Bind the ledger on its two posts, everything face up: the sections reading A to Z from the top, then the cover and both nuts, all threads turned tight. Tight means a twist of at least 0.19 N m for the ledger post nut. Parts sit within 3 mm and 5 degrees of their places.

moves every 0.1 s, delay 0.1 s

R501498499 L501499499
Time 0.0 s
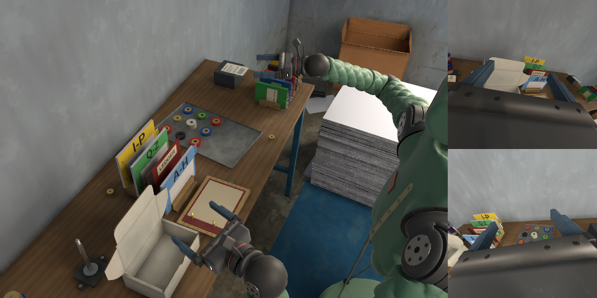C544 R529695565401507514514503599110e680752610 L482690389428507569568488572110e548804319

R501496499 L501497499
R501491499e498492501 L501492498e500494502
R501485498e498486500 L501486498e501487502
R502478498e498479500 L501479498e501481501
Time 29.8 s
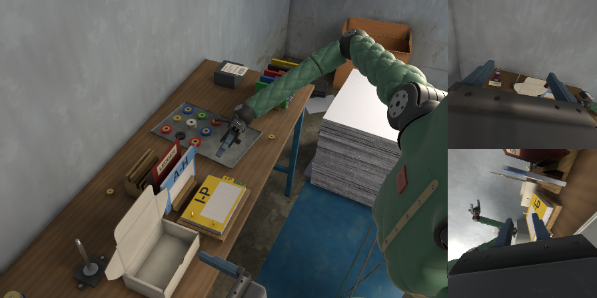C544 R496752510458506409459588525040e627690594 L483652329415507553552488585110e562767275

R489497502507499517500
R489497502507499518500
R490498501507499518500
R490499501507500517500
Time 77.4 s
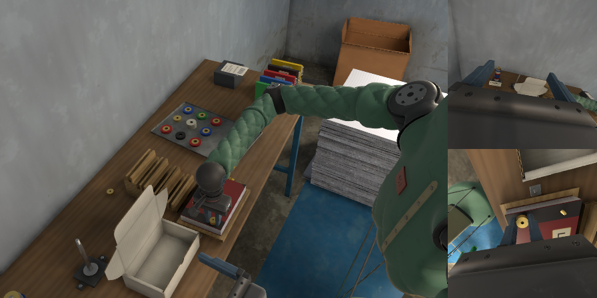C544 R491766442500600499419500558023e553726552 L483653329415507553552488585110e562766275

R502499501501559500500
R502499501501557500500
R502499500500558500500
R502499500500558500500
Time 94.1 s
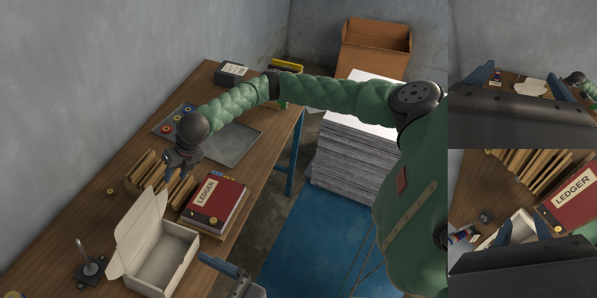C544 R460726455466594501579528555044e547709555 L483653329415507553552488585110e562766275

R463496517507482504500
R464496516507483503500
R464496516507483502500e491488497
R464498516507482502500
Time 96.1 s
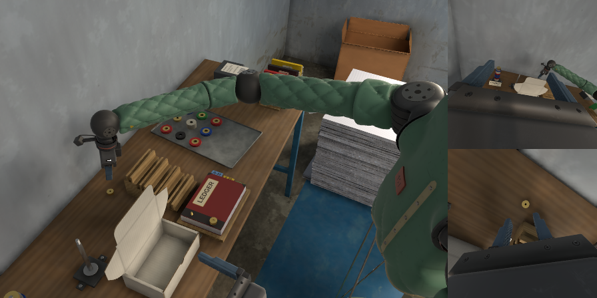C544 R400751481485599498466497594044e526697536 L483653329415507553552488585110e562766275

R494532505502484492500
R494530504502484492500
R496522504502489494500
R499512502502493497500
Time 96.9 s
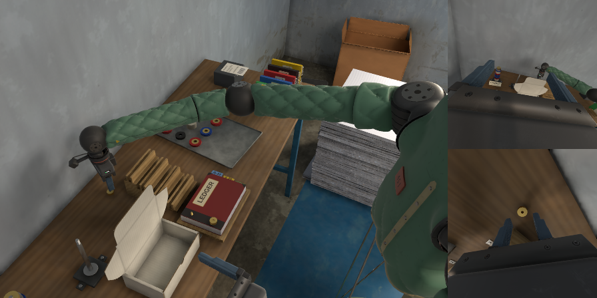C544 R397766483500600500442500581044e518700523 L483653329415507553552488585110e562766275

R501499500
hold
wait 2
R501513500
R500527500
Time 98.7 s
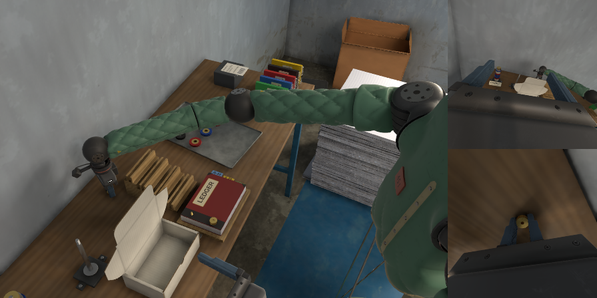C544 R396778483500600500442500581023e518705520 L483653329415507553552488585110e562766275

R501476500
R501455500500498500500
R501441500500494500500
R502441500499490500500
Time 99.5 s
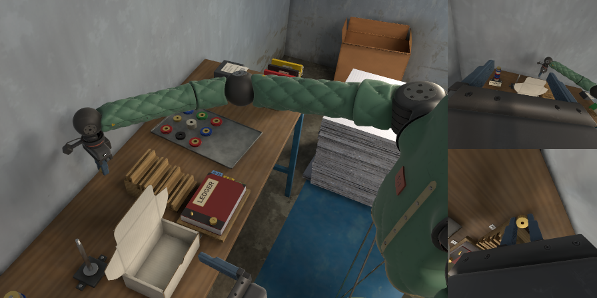C544 R397743482500600500428500569023e518688528 L483653329415507553552488585110e562766275

R534464487500486499500
R544476482500486499500
R550488479499487499500
R551494479499488499500
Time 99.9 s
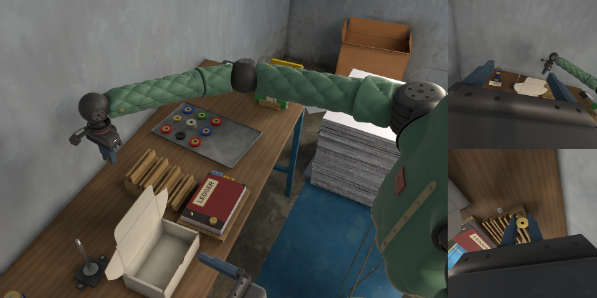C544 R412729476499600500415499553023e525685539 L483653329415507553552488585110e562766275

R553497479500488499500
R553498478500489499500
R553499477499489499500
R551501478499488499500
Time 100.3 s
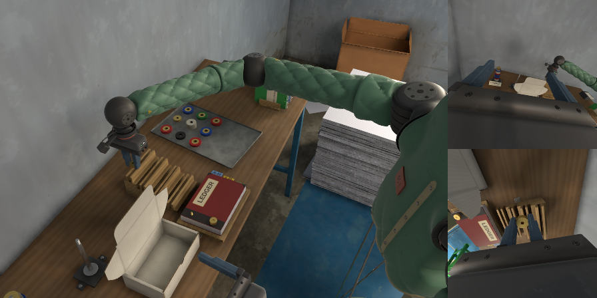C544 R431728469500600500408499539023e531687546 L483653329415507553552488585110e562766275

R552502478500488500500
R552503478500489500500
R552505478499488499500
R551509478499488499500
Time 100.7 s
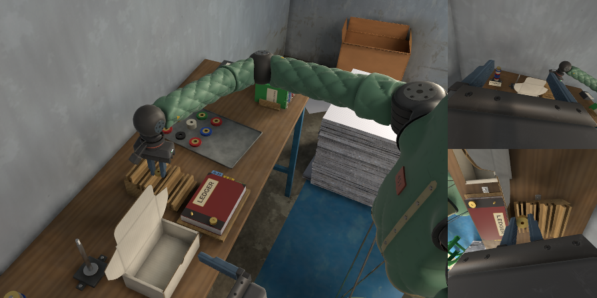C544 R452729460499600500403499523023e537689553 L483653329415507553552488585110e562766275

R546520480500486499500
R538532483500485499500
R524545489500486499500
R511547496500488500500
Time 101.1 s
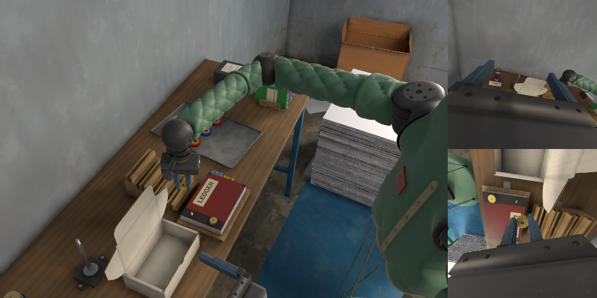C544 R471737452500600500400500503023e541693556 L483653329415507553552488585110e562766275

R505537499499492500500
R503522500499495500500
R501508500
R501501500
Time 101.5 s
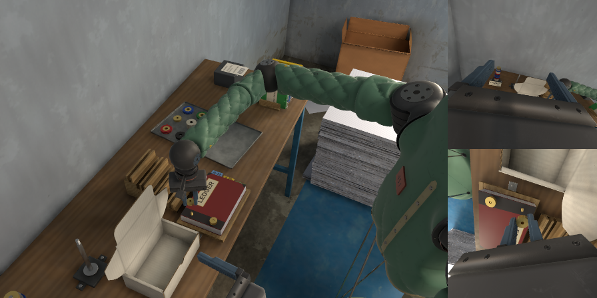C544 R473753451500600500400500491023e544700556 L483653329415508553552488585110e562766275

hold
hold
hold
R501506500
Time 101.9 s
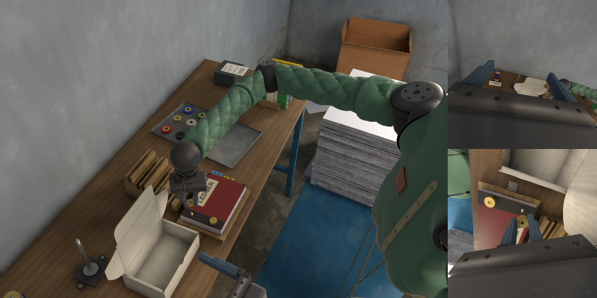C544 R473753451500600500400500490023e544700556 L483653329415507553552488585110e562766275

R502513499
R502516499
R501514500
R501511500
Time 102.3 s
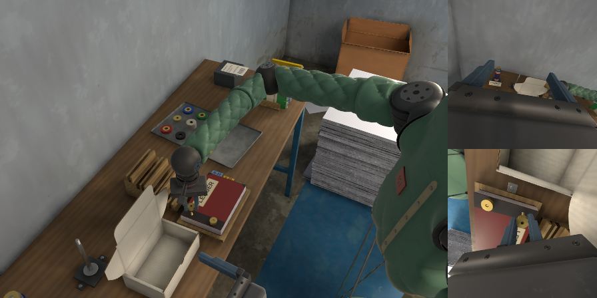C544 R474759450501600500400500490023e544702556 L483653329415507553552488585110e562766275

R501508500
R501505500
R501503500501498501500
R501502501501492501500
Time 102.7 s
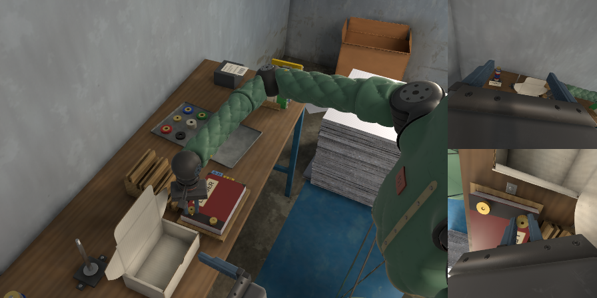C544 R474763450500600500401500490023e545704555 L483653329415507553552488585110e562766275

R501500501500486500500
R501499500499483499500
R501499499500482500500
R501500499500482500500
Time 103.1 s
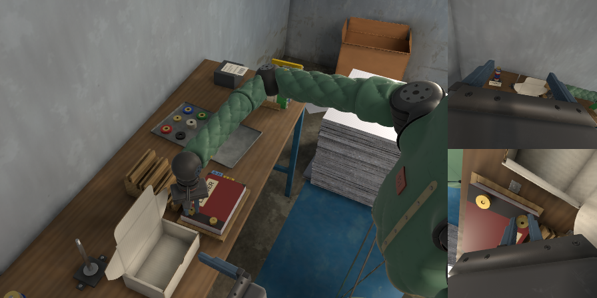C544 R473763450500600500405500470023e544704555 L483653329415507553552488585110e562766275

R501500500500483500500
R501500501500489500500
hold
hold
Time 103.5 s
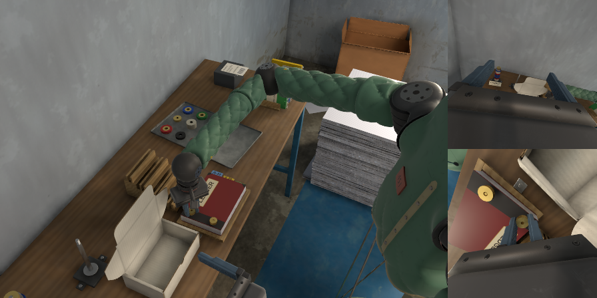C544 R474764450500600500412500452023e544703555 L483653329415507553552488585110e562766275

R501498500
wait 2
R502499500500478500500
R502499500500455500500
R501499501499445500500
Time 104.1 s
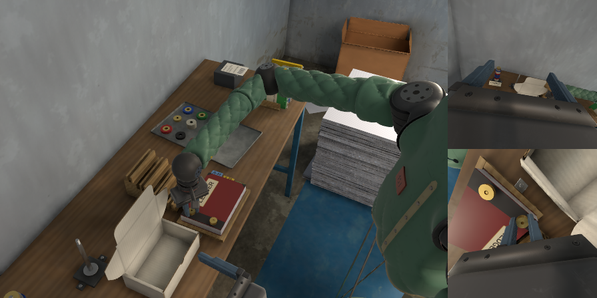C544 R474764450500600500419500442023e544702556 L483653329415507553552488585110e562766275

R501499501499444499500e495489499
R501499501500444500500
R501498501500444500500
R501499501500443500500
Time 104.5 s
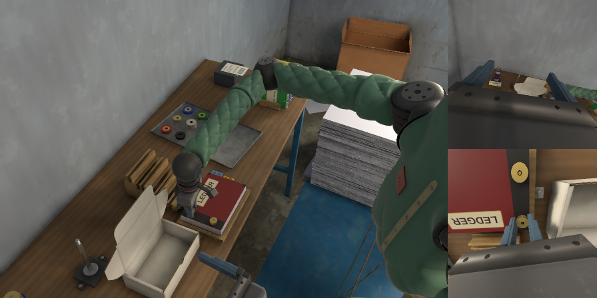C544 R474764451500600500496500400023e543696556 L483653329415507553552488585110e562766275

R501499501500447500500
R501500501500459500500
R501500501500472500500
R501501501500479500500
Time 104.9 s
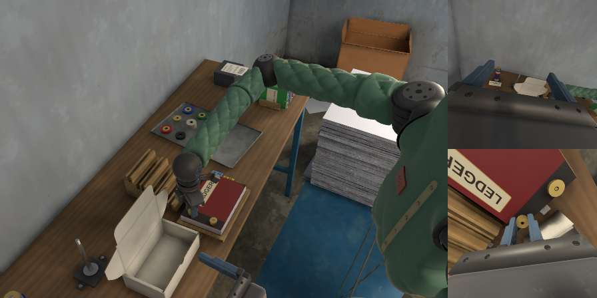C544 R474765451500600500559500419023e542694557 L483653329415507553552488585110e562766275

R501501501501486500500
R502500500501511500500
R502499500500538500500
R502499500500552500500e499508497
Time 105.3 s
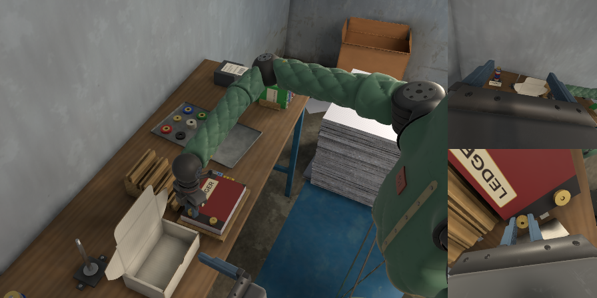C544 R474765451500600500559500420023e542695556 L483653329415507553552488585110e562766275

R502499500500556500500
R502499500500557500500
R502499500500556500500
R501499500501556500500
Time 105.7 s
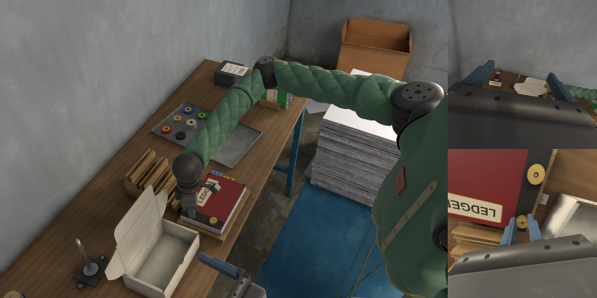C544 R474765451500600500494500400023e543697556 L483653329415507553552488585110e562766275

R501499500501556500500
R501499500500556500500
R501499500500556500500
R501499500501555500500
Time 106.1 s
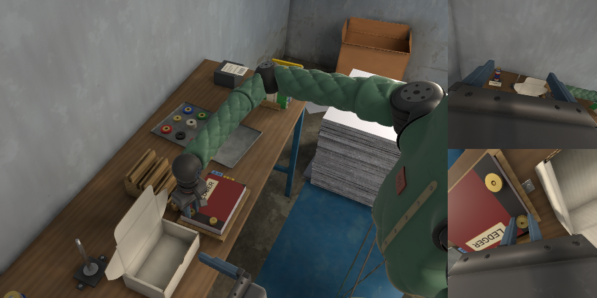C544 R473765450500600499418500443023e544703555 L483653329415507553552488585110e562766275

R501499500501555500500
R501499500501556500500
R501499500501552500500
R501499500500534500500
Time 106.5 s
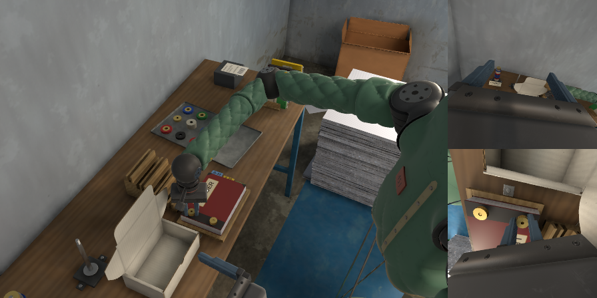C544 R473765450500600500400500509023e545707555 L483653329415507553552488585110e562766275

hold
hold
hold
R501499500500500500510
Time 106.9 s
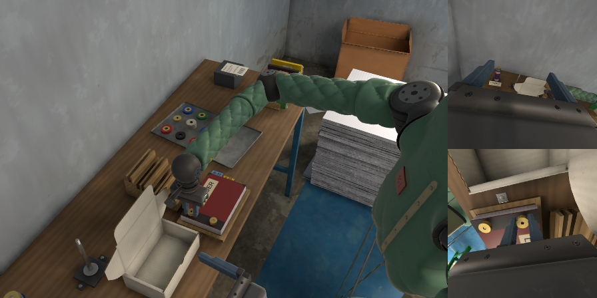C544 R473765450500600500407500538023e546709554 L483653329415507553552488585110e562766275

hold
hold
R501499500
R501499500500489501500e496496498
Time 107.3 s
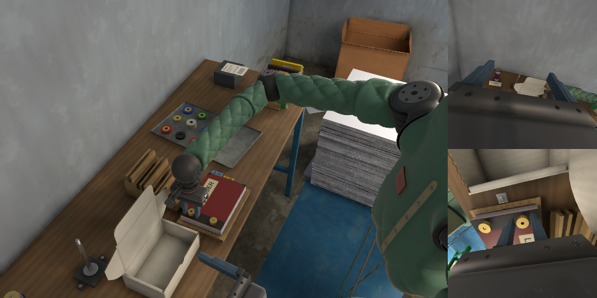C544 R473765450500600500408501538033e546709554 L483653329415507553552488585110e562766275

R501499500500470500500
R501498501500456500500
R501498500500450500500
R501498500500450500500
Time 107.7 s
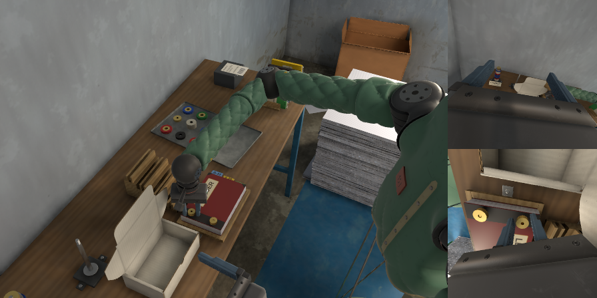C544 R473766450500600500401500484033e545705555 L483653329415507553552488585110e562766275

R501498500500451500500
R501498501499450500500
R501498501499450499500
R501499501500452499500
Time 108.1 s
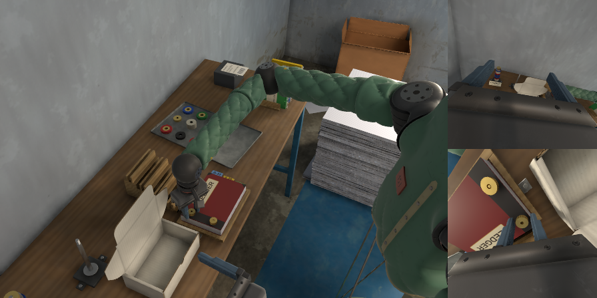C544 R473765450500600500429500429033e544702556 L483653329415507553552488585110e562766275

R501499500500450500500
R501498500500450500500
R501498500500451500500e494489498
R502499501500450500500
